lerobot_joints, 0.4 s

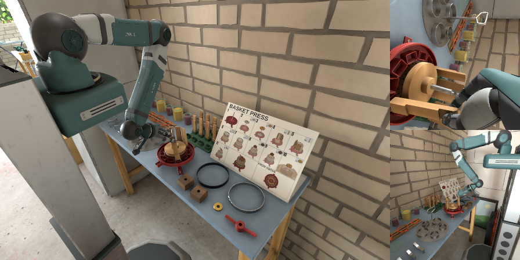R joints -7 91 133 -101 -65, 362 14 999, 60 -47 -65, 59 80 -4, 0, tips 15 37 124, 16 55 125, 7 45 63. Torso joints 989. Base. Camera -139 -568 1535, 63 55 -55, 62 -78 -7
{"j1.pos": -7.3, "j2.pos": 90.6, "j3.pos": 133.3, "j4.pos": -101.2, "j5.pos": -65.0, "grip.pos": 0, "thumb_x.pos": 15.4, "thumb_y.pos": 36.6, "thumb_z.pos": 123.7, "index_x.pos": 16.2, "index_y.pos": 55.0, "index_z.pos": 125.3, "middle_x.pos": 6.8, "middle_y.pos": 45.4, "middle_z.pos": 62.5, "t1.pos": 988.6, "forward.pos": 0.0, "left.pos": 0.0, "turn_left.pos": 0.0}

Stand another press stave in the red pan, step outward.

{"j1.pos": -8.1, "j2.pos": 92.0, "j3.pos": 132.0, "j4.pos": -101.9, "j5.pos": -65.5, "grip.pos": 0, "thumb_x.pos": 16.2, "thumb_y.pos": 44.2, "thumb_z.pos": 121.2, "index_x.pos": 17.1, "index_y.pos": 47.5, "index_z.pos": 122.7, "middle_x.pos": 6.7, "middle_y.pos": 45.3, "middle_z.pos": 62.3, "t1.pos": 988.7, "forward.pos": 0.0, "left.pos": 0.0, "turn_left.pos": 0.0}
